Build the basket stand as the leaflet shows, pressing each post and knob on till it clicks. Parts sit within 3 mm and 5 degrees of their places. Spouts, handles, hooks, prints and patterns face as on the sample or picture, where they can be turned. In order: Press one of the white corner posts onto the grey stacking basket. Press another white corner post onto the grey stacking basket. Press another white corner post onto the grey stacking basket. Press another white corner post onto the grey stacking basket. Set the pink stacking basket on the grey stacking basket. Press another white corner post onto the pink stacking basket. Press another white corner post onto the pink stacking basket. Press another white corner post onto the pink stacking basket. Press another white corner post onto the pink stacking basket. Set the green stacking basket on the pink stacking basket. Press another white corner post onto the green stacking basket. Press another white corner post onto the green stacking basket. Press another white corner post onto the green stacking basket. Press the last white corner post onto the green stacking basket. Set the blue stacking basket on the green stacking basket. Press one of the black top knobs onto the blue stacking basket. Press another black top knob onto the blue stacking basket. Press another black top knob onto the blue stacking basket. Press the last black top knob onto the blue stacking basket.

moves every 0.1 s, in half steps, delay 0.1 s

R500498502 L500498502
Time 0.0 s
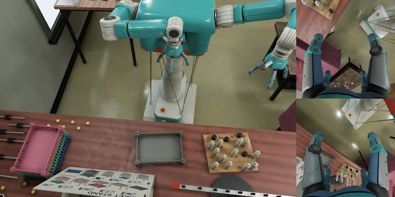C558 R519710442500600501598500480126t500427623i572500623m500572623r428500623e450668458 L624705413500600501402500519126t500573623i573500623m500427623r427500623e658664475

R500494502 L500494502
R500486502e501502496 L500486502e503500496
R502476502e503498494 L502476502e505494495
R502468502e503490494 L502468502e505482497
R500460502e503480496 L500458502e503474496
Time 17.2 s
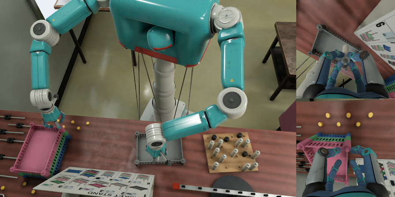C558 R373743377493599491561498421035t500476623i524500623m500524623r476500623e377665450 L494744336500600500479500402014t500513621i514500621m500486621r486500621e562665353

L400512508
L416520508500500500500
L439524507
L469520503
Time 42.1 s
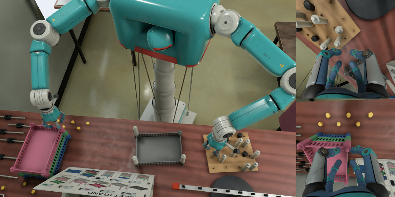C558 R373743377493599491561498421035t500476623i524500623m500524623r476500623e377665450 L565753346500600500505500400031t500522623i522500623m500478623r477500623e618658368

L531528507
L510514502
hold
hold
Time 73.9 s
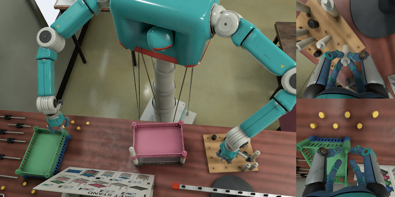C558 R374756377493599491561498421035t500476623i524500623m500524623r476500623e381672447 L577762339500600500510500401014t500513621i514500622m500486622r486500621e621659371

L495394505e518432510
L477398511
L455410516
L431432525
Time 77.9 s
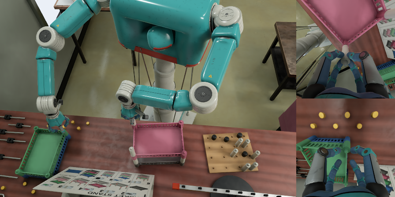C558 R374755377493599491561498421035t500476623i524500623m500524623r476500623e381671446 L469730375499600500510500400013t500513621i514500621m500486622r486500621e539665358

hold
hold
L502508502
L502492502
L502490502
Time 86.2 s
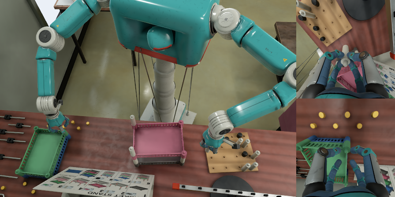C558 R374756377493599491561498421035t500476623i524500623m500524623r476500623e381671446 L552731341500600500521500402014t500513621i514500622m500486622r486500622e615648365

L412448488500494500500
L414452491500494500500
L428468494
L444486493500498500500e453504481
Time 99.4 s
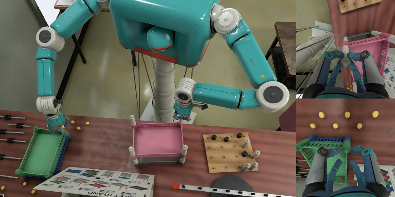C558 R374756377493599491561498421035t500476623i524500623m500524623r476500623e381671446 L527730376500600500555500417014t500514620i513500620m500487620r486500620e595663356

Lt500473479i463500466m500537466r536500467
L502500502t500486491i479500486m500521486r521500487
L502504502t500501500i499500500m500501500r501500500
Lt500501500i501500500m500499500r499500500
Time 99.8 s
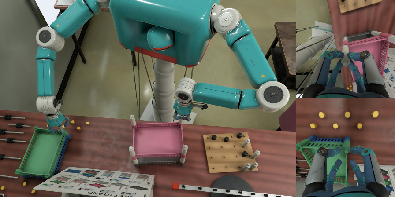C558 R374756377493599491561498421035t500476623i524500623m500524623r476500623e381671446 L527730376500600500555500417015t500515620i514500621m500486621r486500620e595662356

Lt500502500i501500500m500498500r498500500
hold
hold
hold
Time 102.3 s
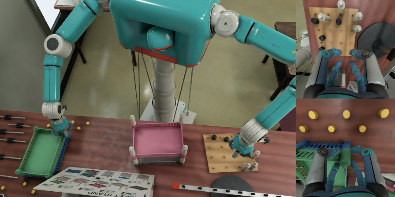C558 R374768377492599491560498420035t500476623i524500623m500524623r476500623e387679444 L588746337500600500576500434031t500522623i522500623m500478623r478500623e628647377

L559546464
L541542474498496500500
L522528486
L507514495
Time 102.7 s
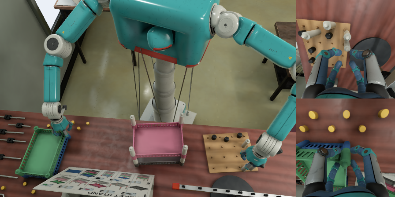C558 R374768377492599491560498420035t500476623i524500623m500524623r476500623e387679444 L600755329500600500578500438031t500522623i522500623m500478623r478500623e627654376

hold
hold
hold
Rt500508501i491500500m500493501r509500500
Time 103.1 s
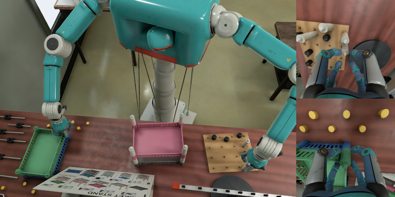C558 R374768377492599491560498420035t500476623i524500623m500524623r476500623e387679444 L602759328500600499579500439031t500522623i522500623m500478623r478500623e626656376

Rt500511501i488500500m500489501r513500500
Rt500512500i488500500m500488500
Rt500507499i494500499m500493499r502500499
Rt500509495i488500493m500488493r514500493
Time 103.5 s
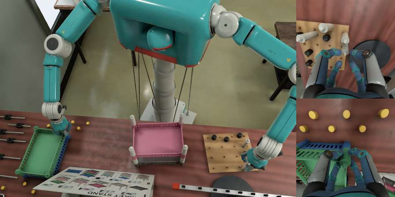C558 R374768377492599491560498420021t500484625i517500625m500518625r483500625e387679444 L602758328500600499579499439031t500522623i522500623m500478623r478500623e626656376

Rt500521487i471500480m500471480r531500479
Rt500528479i463500468m500462468r539500467
Rt500528479i462500468m500462468r539500466
Rt500529477i461500465m500460464r541500463
Rt500531474i459500460m500458459r543500458
Rt500532473i458500458m500457457r544500456
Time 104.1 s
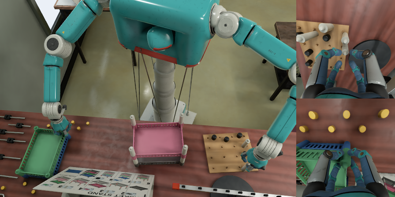C558 R374768377492599492560498420017t500486623i515500623m500516623r484500623e387679444 L602758328500600499579499439031t500522623i522500623m500478623r478500623e626656376

R502494500495500503500t500533472i458500457m500456456r544500454
R502492500488500509500
R502488502487500511500
R500480502492500506500
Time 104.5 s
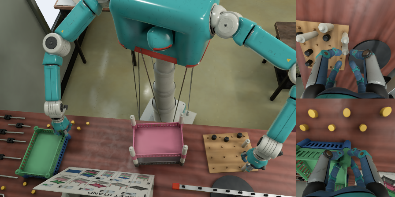C558 R374768377488598487560497420017t500486623i515500622m500516623r484500623e385678445 L602758328500600499579499439031t500522623i522500623m500478623r478500623e626656376

R500466500
R500456498
R500438500498500502500
R500420500
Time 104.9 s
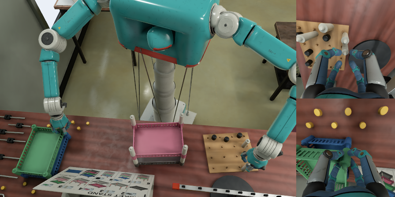C558 R374761377487598485560496420017t500486623i515500622m500516623r484500624e382675448 L602758328500600499579499439031t500522623i522500623m500478623r478500623e626656376

R498402500i458500458m500456455r545500452
R500398500e472440516
R502394500e474436515
R505394503
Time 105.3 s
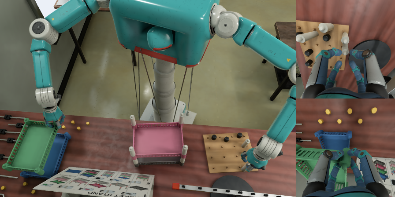C558 R374741377487598485561496421017t500486623i515500622m500516623r484500624e375664451 L602758328500600499579499439031t500522623i522500623m500478623r478500623e626656376

R517398508498498502500
R536408514498496502500
R549428519498486502500
R557452521498474502500
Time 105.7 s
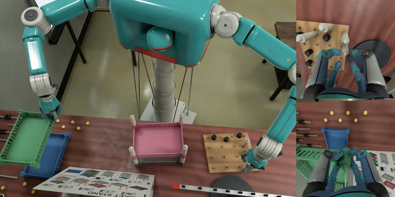C558 R379721379487598485563496422017t500486623i515500622m500516623r484500624e371652455 L602758328500600499579499439031t500522623i522500623m500478623r478500623e626656376

R561470522500466502500
R562480524500462500500
R563484522498462500500
R565484521498462502500
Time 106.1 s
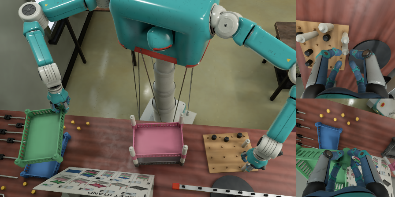C558 R392716384492598482580496441017t500486623i515500622m500516623r484500624e370648458 L602758328500600499579499439031t500522623i522500623m500478623r478500623e626656376

R567484519498462502500t500532472i458501459m499456455r545501452
R568484516498462500500
R567484513498462500500e505494489
R567484511498462502500e506492485
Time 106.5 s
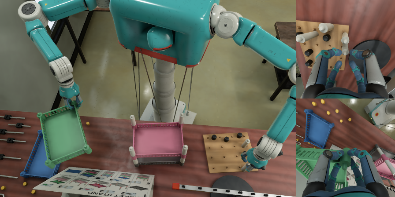C558 R406713387497598480594496465017t500486622i515500622m500516623r484500624e370647458 L602758328500600499579499439031t500522623i522500623m500478623r478500623e626656376

R568486509498462502500e509496479 L502498502
R569486505498462500500e512500474
R567482501498464500500e515496469
R568484499498464500500
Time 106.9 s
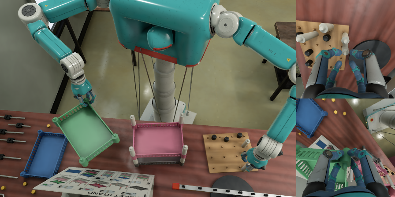C558 R421711389502598480600496493017t500486622i515500622m500516623r484500624e372646453 L602759328500600499579499439031t500522623i522500623m500478623r478500623e626656376

R567484495496462499500
R567484493496462499500
R566484488496462499500
R567484486498462500500t500532473i458501459m499456454r545501451
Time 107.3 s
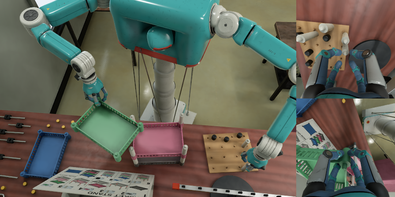C558 R435708387508598481598496521017t500486622i515500622m500516623r484500624e376646445 L602758328500600499579499439031t500522623i522500623m500478623r478500623e626656376

R567484485498462500500i458501460m499456454r545501451
R566484482498464498500
R564486480498464498500
R563486477496462499500
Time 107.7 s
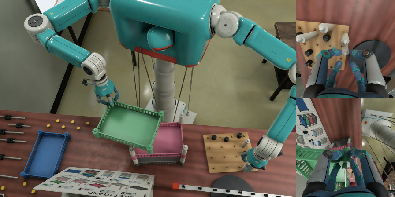C558 R449706383513598485588496547017t500486622i515500622m500516623r484500624e383646435 L602758328500600499579499439031t500522623i522500623m500478623r478500623e626656376

R565488478496462499500
R565494476498464500500i458501460m499456454r545501451
R559510476498472498500i458501460m499456454r545501451
R547530482498486498500i458501460m499456454r545501451
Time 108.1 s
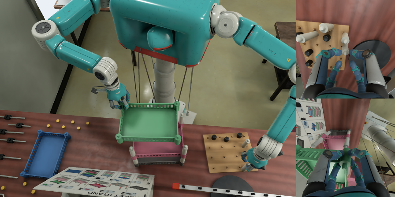C558 R463705378516598488572496570017t500486622i515500622m500516623r484500624e393647426 L602758328500600499579499439031t500522623i522500623m500478623r478500623e626656376

R531534489i458501460m499456454r545501450
R513520497i458501460m499456454r545501450
R504506501i458501460m499456454r545501450
Rt499532474i458501461m499456454r545501451
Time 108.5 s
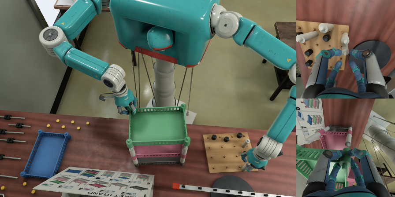C558 R468711376517598489569496572017t500486622i515500622m500516623r484500623e400651421 L602758328500600499579499439031t500522623i522500623m500478623r478500623e626656376

Ri458502461m499456454r545501451
R500496502i458502461m499456454r545501451
Rt499532474i458502461m499456454r545501451
Rt499532474i458502461m499456454r545501450
R502498502t499532474i458502461m499456454r545501450
R502510502500500498500t499532474i458502461m499456454r545501450
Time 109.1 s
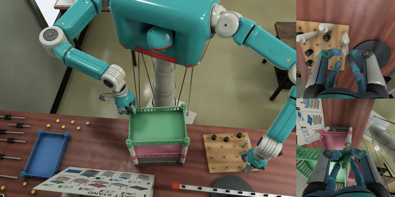C558 R468712376517598489569496572017t500486622i515500622m500516623r484500623e399651422 L602758328500600499579499439031t500522623i522500623m500478623r478500623e626656376

R500522502502500498500t499532474i458502461m499456454r545501450
R500522502t499532474i458502461m499456454r545501450
R500514502t499532474i458502461m499456453r545501450
R502510502t499532474i458502461m499456453r545501450
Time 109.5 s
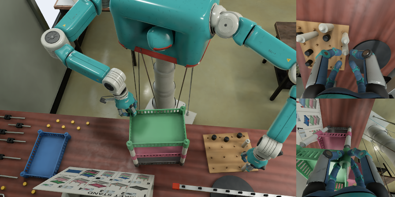C558 R468716376517598490569495572017t500486622i515500622m500516623r484500623e400654421 L602758328500600499579499439031t500522623i522500623m500478623r478500623e626656376

R502508502500500498500t499532474i459502461m499456453r545501449
R500508502500500500500t499532474i459502461m499456453r545501449
R500508500502500502500i459502461m499456453r545501449
R502508500502500502500i459502461m499456453r545501449
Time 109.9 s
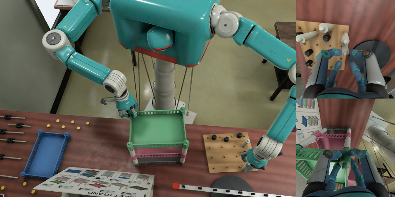C558 R468719376516598491570495572017t500486622i515500622m500516623r484500623e401655421 L602758328500600499579499439031t500522623i522500623m500478623r478500623e626656376

R502504502503500505500i459502462m499456453r545501449
Ri459502462m499456453r545501449
R500498502t499531474i459502462m499456453r545501449
Ri459502462m499456453r544501450
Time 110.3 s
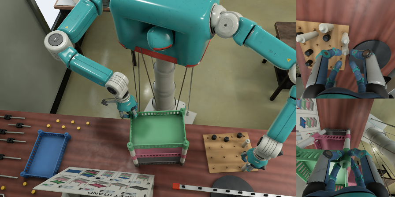C558 R468720376514599493570496572017t500486622i515500622m500516623r484500623e403655420 L602758328500600499579499439031t500522623i522500623m500478623r478500623e626656376

Ri459502462m499456453r544501450
R500498502500500502500t499525482i466502474m498462467r539502465 L500500502
Rt500509495i486501493m499484492r517501491 L502514502
Rt500499500i501500500m500501500r499500500 L502530502
Rt500498500i501500500m500502500r498500500 L502538500
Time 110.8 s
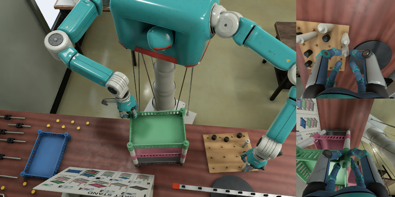C558 R468720376513599493570496572019t500485623i516500623m500517623r484500624e403655420 L602761328500600500579499439031t500522623i522500623m500478623r478500623e626657375

Rt500498500i502500500m500503500r498500500 L500536500
Rt500497500i503500500m500503500r497500500 L500522502
Rt500493500i507500500m500506499r493500499
Rm500504499r494500499 L502498500500500500500
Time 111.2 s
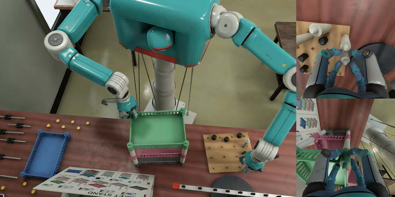C558 R468720376513599493570496572026t500481623i519500623m500521623r480500624e403655420 L602767328500600500579500439031t500522623i522500623m500478623r478500623e624662375

R502496500m500503500r497500499
Rr499500500
hold
hold
Lt500491500i493500500m500508500r508500500
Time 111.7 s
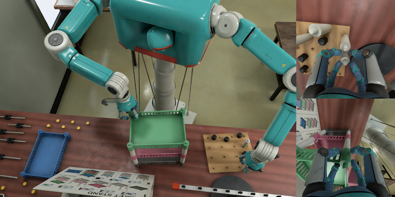C558 R468720376513599493570496571035t500476623i524500623m500524623r476500623e403655420 L602767328500600500579500439031t500522623i522500623m500478623r478500623e624662374

Lt500495498i496500498m500505498r505500498
Lt500484492i478500489m500522489r522500488
Lt500496500i497500500m500504500r504500500
Lt500498499i497500499m500504499r504500499
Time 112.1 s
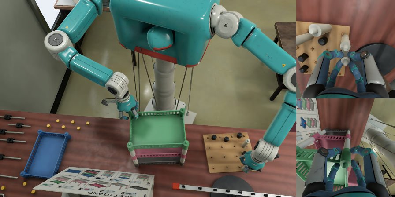C558 R468720376513599493570496572035t500476623i524500623m500525623r475500623e403655420 L602767328500600500579500439016t500515621i515500621m500485621r485500621e624662374

Lt500484490i478500486m500523485r523500485
Lt500472478i463500467m500537466r537500466
Lt500470475i461500462m500539460r539500460
Lt500471476i462500464m500538463r538500463
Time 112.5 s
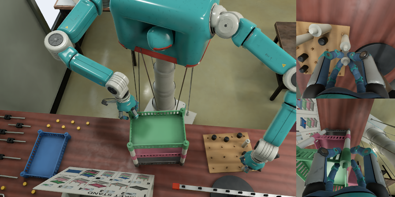C558 R468720376513599493570496572035t500476623i524500623m500525623r475500623e403655420 L602767328500600500579500439014t500514621i514500620m500486620r486500620e624662374

hold
hold
R500472502 L500480502
R498446502e494468499 L496460501
R487428501500508500500e487452501 L476442497
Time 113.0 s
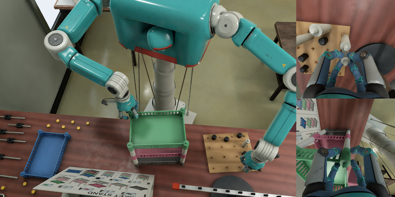C558 R468718376513599493570496572035t500476623i524500623m500525623r475500623e403654420 L602766328500600500579500439014t500513621i514500620m500486620r487500620e624661375

R475430502502516500500 L455434492500502500500
R450462503502526500500 L431434486
R430498502500534500500 L414440482500504500500e475480474
R421530503500538500500 L407446483
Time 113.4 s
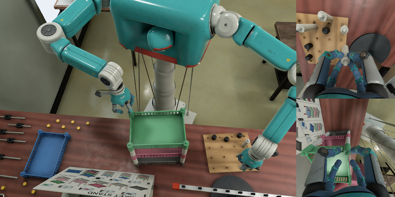C558 R463706376512599492577496563035t500476623i524500623m500525623r475500623e398646422 L593754326500600500579500438014t500513621i514500620m500486620r487500620e625655373

R424542501500538500500 L406448483500504500500
R427546504502538500500 L407450487502504500500
R430546502500538500500 L407448487500504500500
R427546504500538500500 L406446491500504500500
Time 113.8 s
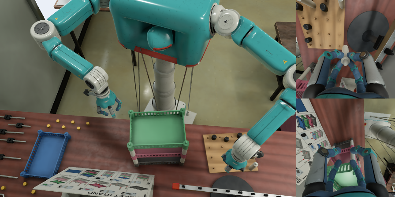C558 R446714376509599490592496539035t500476623i524500623m500525623r475500623e389650430 L573743322500600500577500436014t500513621i514500620m500486620r487500620e617653367

R427546504500538500500 L405446493500504500500
R428546502502538500500 L407448495500504500500
R428546502502538502500 L406448497
R428544502500538502500 L406446499500504502500
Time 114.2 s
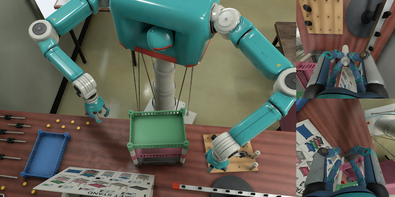C558 R430725376506599488599495511035t500476623i524500623m500525623r475500623e383655437 L553732320501600500575499434014t500513621i514500620m500486620r487500620e607653360

R427544504500538500500 L407446503
R429546504500538500500 L408448510500504500500
R427546504500538502500 L407448512500504500500
R428546502500538502500 L407446514500504500500
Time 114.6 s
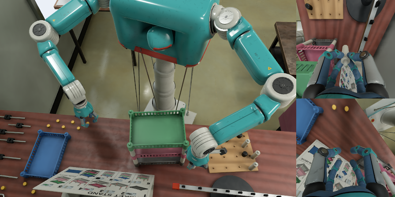C558 R415735376502599488598496483035t500476623i524500623m500525623r475500623e380660443 L532721321500600500573500432014t500513621i514500620m500486620r487500620e594651354

R430544502502540500500e497518512 L408446518500504500500e426480481
R430544502500538500500e501520506 L409448522
R428544502500538502500e502522509 L408448524500504500500
R429546504500538502500e505526505 L408448526
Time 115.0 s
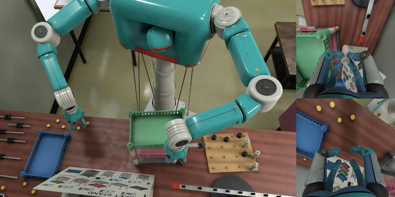C558 R399746376498599488589497455035t500476623i524500623m500525623r475500623e379665446 L512710324500600500571500430014t500513621i514500620m500486620r487500620e579648350

R429546504500538500500 L409448529500504500500
R429546504502538500500 L411448529500504500500
R432546501500536502500 L411448531500504502500
R446550502500528502500 L410450535
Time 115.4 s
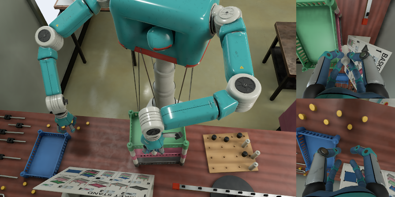C558 R385755377495599490575497434035t500476623i524500623m500525623r475500623e381671446 L495701328501600500569500428014t500513621i514500620m500486620r487500620e561644350

R458546503500518500500 L414454536500504500500
R477532503500510500500 L425468530
R493514503 L441486524
L468500513
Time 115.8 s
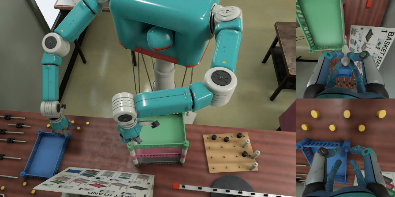C558 R374766377493599491562497421035t500476623i524500623m500525623r475500623e386678444 L476691335500600500567500426014t500513621i514500620m500486620r487500620e544639353

L492504506
L502502500
L502500500
R500498502
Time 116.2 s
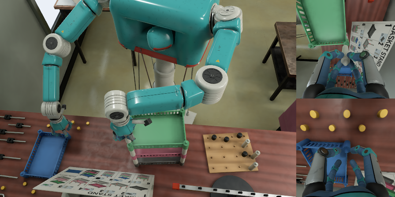C558 R374767377493599491561497421035t500476623i524500623m500525623r475500623e386678444 L470692337500600500567500426014t500513621i514500620m500486620r487500620e540640355

hold
L502500500
L502510498
L503522497
